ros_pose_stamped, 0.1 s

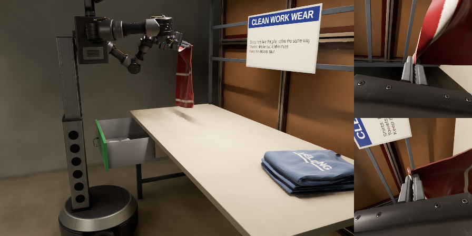R 671 -104 1344, 94 10 -31, -31 -4 -95, 5. L 656 135 1343, 95 -2 -32, -32 1 -95, 3. Base. Camera 4 -1963 1340, 29 93 -24, 95 -30 -1
right_pose: {position: {x: 0.6709, y: -0.1041, z: 1.3442}, orientation: {x: -0.604, y: 0.539, z: -0.394, w: 0.434}}
right_gripper: {position: 0.0046}
left_pose: {position: {x: 0.6564, y: 0.1349, z: 1.3428}, orientation: {x: -0.567, y: 0.580, z: -0.417, w: 0.410}}
left_gripper: {position: 0.0033}
base: {forward: 0.0000, left: 0.0000, turn_left: 0.000}

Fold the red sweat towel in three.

right_pose: {position: {x: 0.6709, y: -0.1042, z: 1.3443}, orientation: {x: -0.603, y: 0.540, z: -0.394, w: 0.435}}
right_gripper: {position: 0.0000}
left_pose: {position: {x: 0.6563, y: 0.1349, z: 1.3429}, orientation: {x: -0.567, y: 0.580, z: -0.417, w: 0.411}}
left_gripper: {position: 0.0051}
